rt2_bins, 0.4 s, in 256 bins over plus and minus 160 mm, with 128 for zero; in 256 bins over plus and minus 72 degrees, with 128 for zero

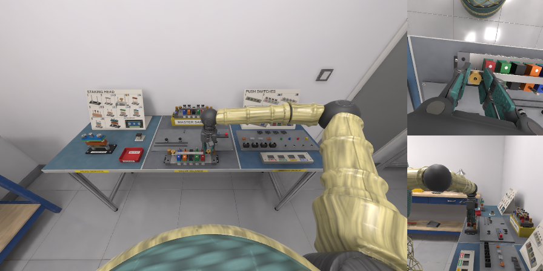R 652 -132 84, 1 0 -100, 35 94 0, 28. Head -10 42. Camera 133 -15 677, 73 -12 -67, -17 -99 0

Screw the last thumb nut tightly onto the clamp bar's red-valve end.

0 129 129 128 127 128 205 191 128 128
